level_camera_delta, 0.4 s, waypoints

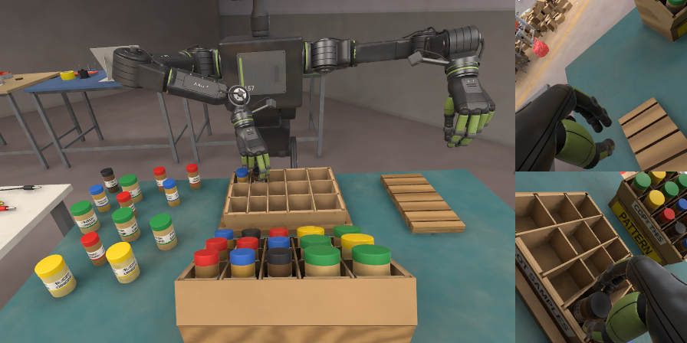R -27 440 732, -1 100 0, 38 0 -93, 40, tips 15 19 125, 24 74 125, 7 74 125, -10 43 56, -22 42 51. L 438 313 617, -1 100 1, 5 0 100, 15, tips 15 -32 124, 24 -62 126, 7 -62 125, -10 -41 66, -21 -39 59. Base. Camera 1317, -4 51 86, 100 7 0

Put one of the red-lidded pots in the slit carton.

R499474500500499500501t500500500i500500500m500501500r500498508l500498505 L500500500500500500499t500500500i500499500m501500499r500500499l501500500 B500500500
